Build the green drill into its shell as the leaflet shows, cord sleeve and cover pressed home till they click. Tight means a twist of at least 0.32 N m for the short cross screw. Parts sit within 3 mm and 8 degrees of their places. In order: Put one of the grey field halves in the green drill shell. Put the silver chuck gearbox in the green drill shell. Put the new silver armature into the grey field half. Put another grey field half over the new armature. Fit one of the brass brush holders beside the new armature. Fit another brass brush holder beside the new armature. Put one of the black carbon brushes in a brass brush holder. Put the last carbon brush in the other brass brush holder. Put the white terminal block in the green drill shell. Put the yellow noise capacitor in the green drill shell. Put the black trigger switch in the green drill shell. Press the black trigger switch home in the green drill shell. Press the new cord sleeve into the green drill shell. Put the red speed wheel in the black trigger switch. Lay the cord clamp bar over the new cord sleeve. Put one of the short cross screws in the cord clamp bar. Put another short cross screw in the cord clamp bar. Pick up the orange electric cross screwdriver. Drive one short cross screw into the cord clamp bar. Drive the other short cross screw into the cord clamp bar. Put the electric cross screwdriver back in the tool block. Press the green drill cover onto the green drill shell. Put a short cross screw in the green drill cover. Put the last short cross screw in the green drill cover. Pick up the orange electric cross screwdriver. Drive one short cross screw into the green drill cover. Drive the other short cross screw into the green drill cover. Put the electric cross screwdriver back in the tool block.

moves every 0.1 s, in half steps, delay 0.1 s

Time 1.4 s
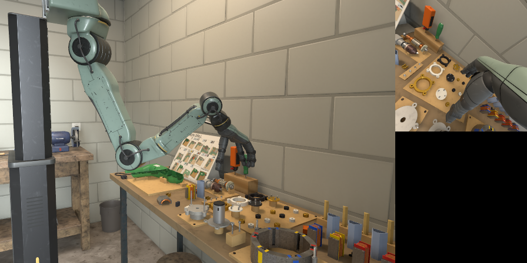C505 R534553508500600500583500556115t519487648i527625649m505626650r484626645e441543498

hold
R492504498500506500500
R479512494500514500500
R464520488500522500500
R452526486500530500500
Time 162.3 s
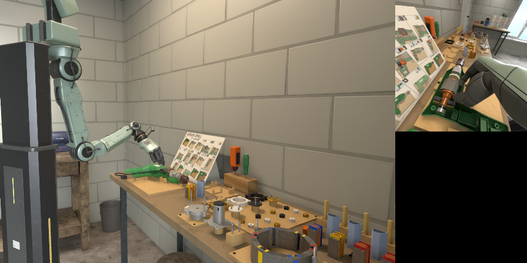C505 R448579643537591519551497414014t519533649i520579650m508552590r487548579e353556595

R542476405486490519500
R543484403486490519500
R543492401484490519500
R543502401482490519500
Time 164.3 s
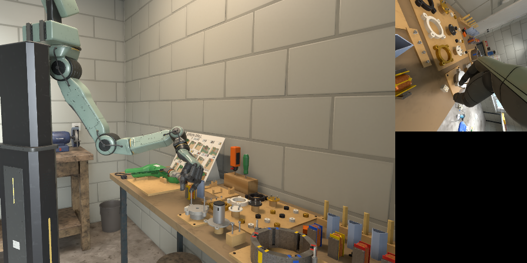C505 R490585535474588460582499443014t519533649i520579650m508552590r487548579e393543578

hold
R500500502
hold
hold
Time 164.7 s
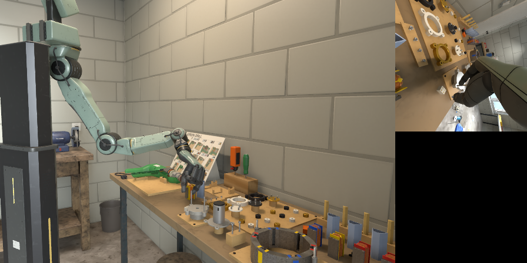C505 R491585532474587458583497444014t519533649i520579650m508552590r487548579e394543577

hold
hold
R500514500
R500530500
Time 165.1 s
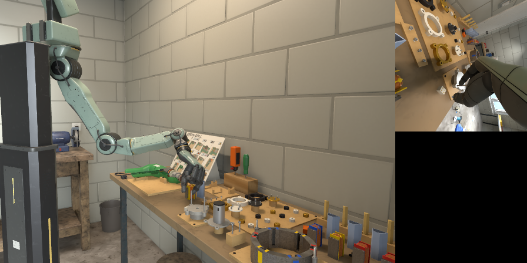C505 R491586532474587457583497444014t519533649i520579650m508552590r487548579e394543577

R500544500498502500500
R502550498
R500550500
R500544500500500500500
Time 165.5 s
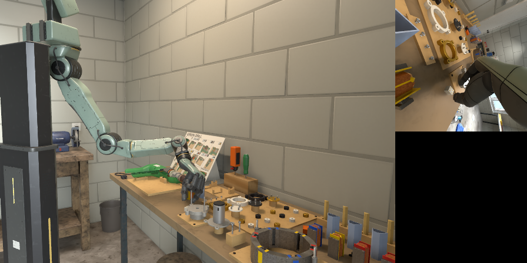C505 R492596532474586457582497443014t519533649i520579650m508552590r487548579e394543577

R500536500
R500524500
R500512500
hold
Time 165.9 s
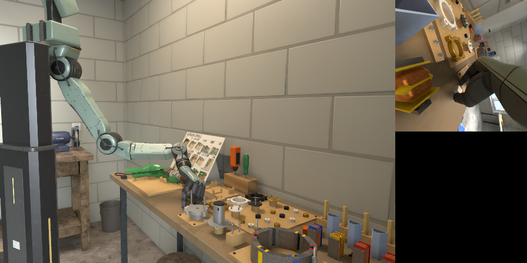C505 R492603532473586457582497443014t519533649i520579650m508552590r487548579e394543577

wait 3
Rt500506500i500496500
Rt500507500i500495500
Rt500507499i501495500
Rt500506500i501495500
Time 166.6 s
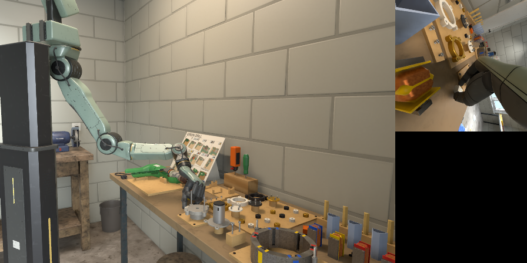C505 R492603532474586457582497443008t519537649i521576650m508552590r487548579e394543577

Rt500505500i501495500
Rt500503499i500496499m500500499
Rt501507497i501492497m500500497r500500498
Rt502512495i502488495m500499496r500500496
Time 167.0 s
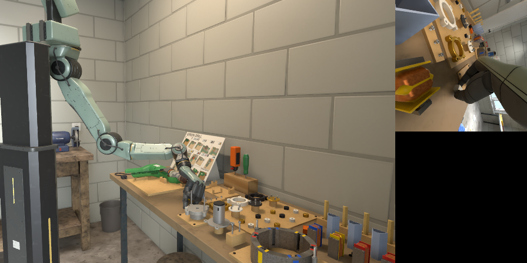C505 R492603532474586457582497443004t519540650i521574651m508552590r487548579e394543577

Ri502489496m500500496
Rt501513496m500500496r500500496
Ri501489497m500500496r500500497
Rm500500496r500500497
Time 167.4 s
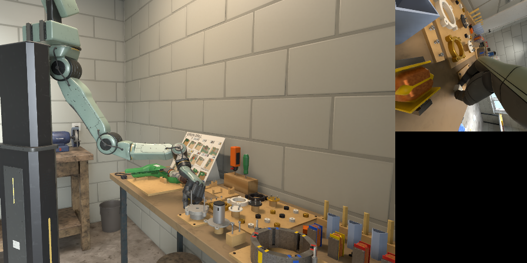C505 R492603532474586457582497443003t520541648i522573650m508552585r487548575e394543577

Rt502512497m500500496r500501497
R500492500
R500476500m500500496r500501497
R492466511500498500500
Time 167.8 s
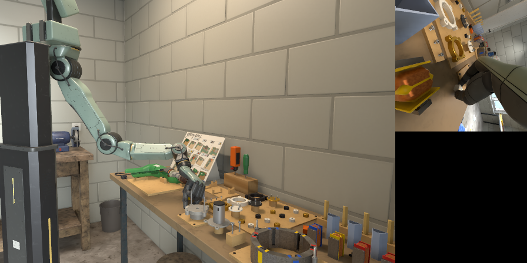C505 R492602532474586457582497443003t519541648i521573650m508552580r487549571e394543577

R480464528500492500500i502488496m500501497r500501497
R465472552500484502500
R452482574500478502500
R443490586500476500500m500501499r500501499
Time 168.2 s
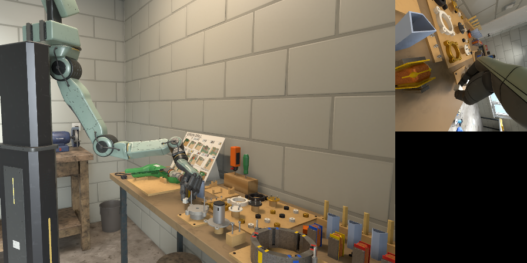C505 R488595538477586455586497449003t519541648i521573650m508553576r487550568e387547580

R440492590500474500500
R440494590500474502500
R440494590500474502500
R440494590500474502500
